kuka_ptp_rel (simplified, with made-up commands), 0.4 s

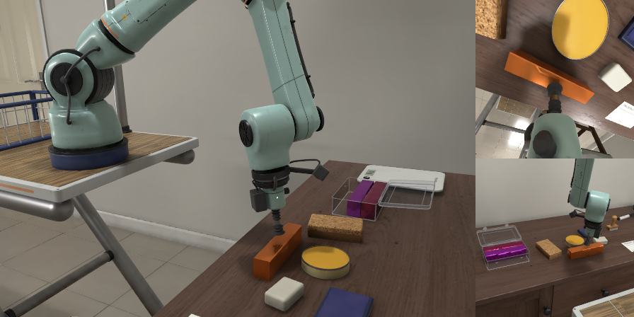R joints -24 49 -19 114 51 17 100, 723 -44 53, 12 0 -99, 67 -73 8, 40. Camera 996 -681 395, -47 84 -27, 88 48 -3

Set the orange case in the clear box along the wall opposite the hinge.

PTP_REL {A1 1.15, A2 1.90, A3 1.30, A4 -1.10, A5 0.38, A6 -0.79, A7 -0.60}
GRIP(0.0)
